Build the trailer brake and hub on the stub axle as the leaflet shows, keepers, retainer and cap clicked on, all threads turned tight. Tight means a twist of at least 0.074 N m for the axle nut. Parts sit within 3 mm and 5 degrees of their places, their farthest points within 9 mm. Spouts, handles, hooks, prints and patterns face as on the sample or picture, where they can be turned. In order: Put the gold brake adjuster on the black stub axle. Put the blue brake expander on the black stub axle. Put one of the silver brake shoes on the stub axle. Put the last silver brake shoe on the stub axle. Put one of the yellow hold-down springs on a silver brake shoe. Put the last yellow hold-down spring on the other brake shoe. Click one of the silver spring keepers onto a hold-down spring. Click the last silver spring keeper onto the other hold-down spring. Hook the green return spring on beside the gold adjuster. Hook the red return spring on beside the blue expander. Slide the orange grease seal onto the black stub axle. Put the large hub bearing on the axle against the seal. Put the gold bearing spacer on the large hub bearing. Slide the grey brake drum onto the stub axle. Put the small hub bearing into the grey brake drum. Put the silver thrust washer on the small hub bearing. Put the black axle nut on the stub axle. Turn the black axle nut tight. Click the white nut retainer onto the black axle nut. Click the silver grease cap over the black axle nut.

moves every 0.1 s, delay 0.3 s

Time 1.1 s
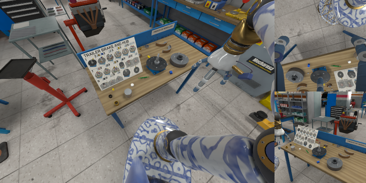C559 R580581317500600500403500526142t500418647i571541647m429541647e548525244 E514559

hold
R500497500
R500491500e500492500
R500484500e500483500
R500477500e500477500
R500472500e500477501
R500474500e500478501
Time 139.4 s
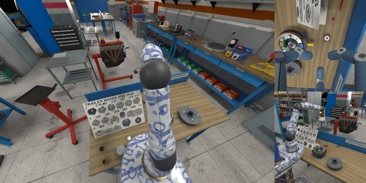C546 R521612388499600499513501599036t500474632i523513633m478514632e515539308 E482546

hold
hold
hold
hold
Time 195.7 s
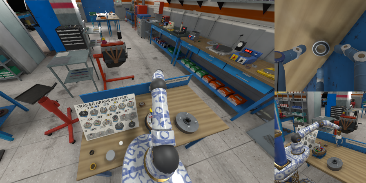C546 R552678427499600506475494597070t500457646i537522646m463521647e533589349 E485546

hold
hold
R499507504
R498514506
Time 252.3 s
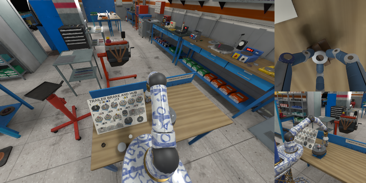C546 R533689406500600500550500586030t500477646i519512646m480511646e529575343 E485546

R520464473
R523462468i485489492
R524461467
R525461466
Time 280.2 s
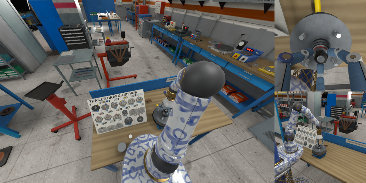C546 R561655350500600499597500476035t500474647i523513646m479513646e543535296 E485546

R500499499500443501500
R500499500500443501500m499500500
R500500500500444501500
R499500500500444500500
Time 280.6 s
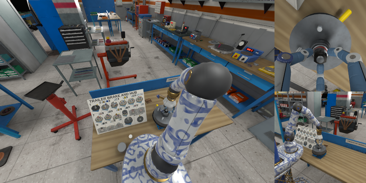C546 R561655350500600499584500554037t500473647i523513647m477513647e546535295 E485546

R500500500501444500500e511501496
R500500500501444501500
R500500500500444501500
R500500501500443500500
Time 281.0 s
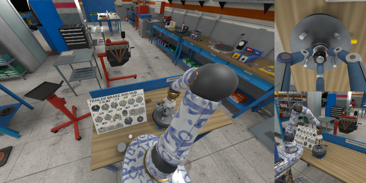C546 R561655350500600499508501600037t500473647i523513647m477513647e550535294 E485546

R500499500500444500500
R500499500500444500500
R500500500501444500500
R499500500501444500500
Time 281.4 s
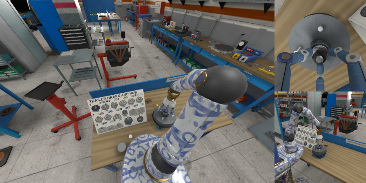C546 R561655350500600499441500581037t500473647i523513647m477513647e554536293 E485546

R500500500500444500500e517505495
R500500500500444500500
R500500500501444501500
R499500500501447501500t500503500i497498500m502499500
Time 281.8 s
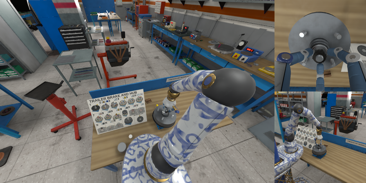C546 R561655350500600500401500513037t500473647i523513647m477513647e558537291 E485546

R500500500500463500500t500505500i495497500m504498500
R501500500500481500500
Rt500505500i495497500m504498500
R500500500500503500500t500505500i499500499m504497500
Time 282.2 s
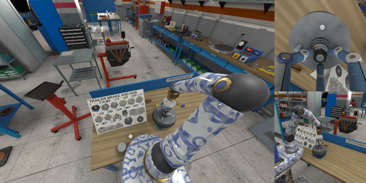C546 R561655350499600500421499438037t500474647i523513647m477513647e565539289 E485546

R500500500500523500500t500500499m504497500
R500500500500543500500t500499499i500500499m504497500
R499500500499554500500t500502499i499499499m501500499
R499500500499556500500t500507498i494496497m505498497
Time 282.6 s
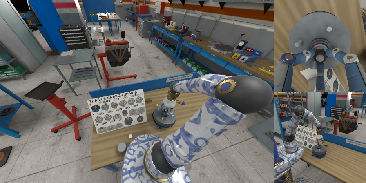C546 R561655350500600499431499427028t500478647i519511648m481511647e567540289 E485546

R500500500499556499500t500512496i488493495m509495495
R500500499499556499500t500514495i485491493m513493494
R499500499500556500500e490497503
R499499499500556500500i488492494
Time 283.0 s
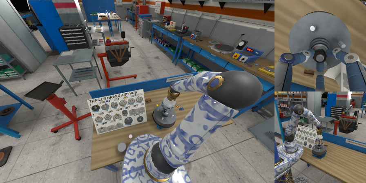C546 R561655350499600499401499488026t500478647i520511646m483509646e560538291 E485546

R499500499499556500500m513494494
R499500499499555500500i489491494
R499500499500555500500
R499500499500556500500
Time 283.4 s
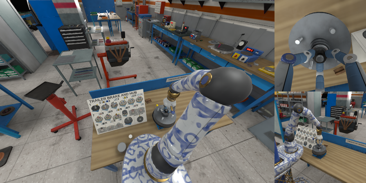C546 R561655350500600500423500564024t500479647i517511646m483509646e554536292 E485546

R498500500499556500500i490490494m514493493
R498500500499556500500
R498500500500555500500e494500501
R498500500500555500500
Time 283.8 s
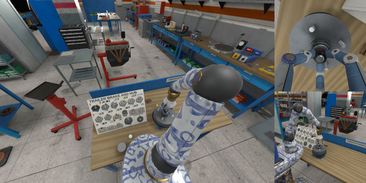C546 R561655350500600500492500600024t500480647i517511646m483509646e550536294 E485546

R498500500500556500500
R498500500500556500500i490488494m513492493
R498500500500556500500
R499500501500556500500
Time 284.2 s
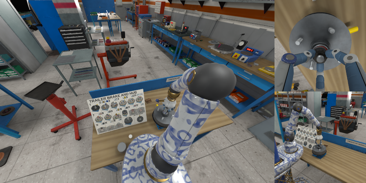C546 R561655350500600500566501575024t500480647i517511646m483510646e547535295 E485546

R499500501499556500500
R499500501500555499500
R499500501500555499500e496500502
R499500501500556499500
